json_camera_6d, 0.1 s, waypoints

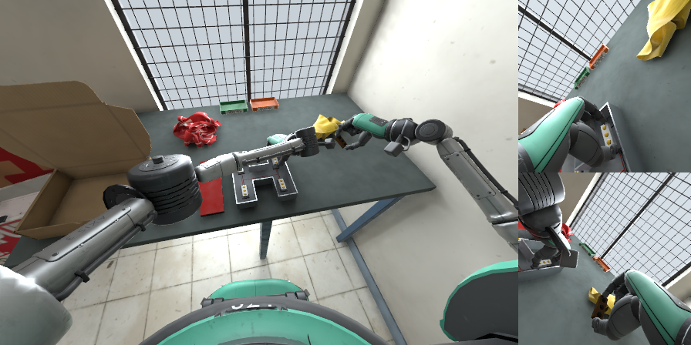R 280 -110 579, -24 31 92, -53 -83 14, 25, tips 14 18 124, 15 71 125, 6 45 63, -10 43 56, -22 41 50. L 66 -56 653, -24 56 79, 23 83 -52, 24, tips 15 -19 124, 16 -72 125, 6 -44 63, -10 -42 56, -22 -41 51. Base. Head -4 46. Camera 521, 1 -61 -79
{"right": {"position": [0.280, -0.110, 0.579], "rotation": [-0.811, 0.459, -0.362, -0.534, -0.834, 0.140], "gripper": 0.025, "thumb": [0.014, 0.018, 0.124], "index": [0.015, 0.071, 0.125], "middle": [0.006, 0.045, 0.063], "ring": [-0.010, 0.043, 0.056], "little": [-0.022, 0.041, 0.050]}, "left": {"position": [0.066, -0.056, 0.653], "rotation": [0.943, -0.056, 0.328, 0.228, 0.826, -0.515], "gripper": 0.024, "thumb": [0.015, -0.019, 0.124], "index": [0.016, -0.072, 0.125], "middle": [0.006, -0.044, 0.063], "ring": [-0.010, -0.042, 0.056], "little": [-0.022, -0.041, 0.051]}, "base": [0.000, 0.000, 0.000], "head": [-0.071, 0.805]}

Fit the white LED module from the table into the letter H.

{"right": {"position": [0.280, -0.110, 0.579], "rotation": [-0.817, 0.453, -0.356, -0.528, -0.836, 0.148], "gripper": 0.009, "thumb": [0.016, 0.039, 0.120], "index": [0.018, 0.049, 0.119], "middle": [0.006, 0.045, 0.062], "ring": [-0.010, 0.043, 0.056], "little": [-0.022, 0.041, 0.051]}, "left": {"position": [0.066, -0.050, 0.660], "rotation": [0.945, -0.066, 0.319, 0.231, 0.826, -0.513], "gripper": 0.009, "thumb": [0.017, -0.041, 0.119], "index": [0.018, -0.052, 0.120], "middle": [0.006, -0.044, 0.063], "ring": [-0.010, -0.042, 0.056], "little": [-0.022, -0.041, 0.051]}, "base": [0.000, 0.000, 0.000], "head": [-0.067, 0.803]}
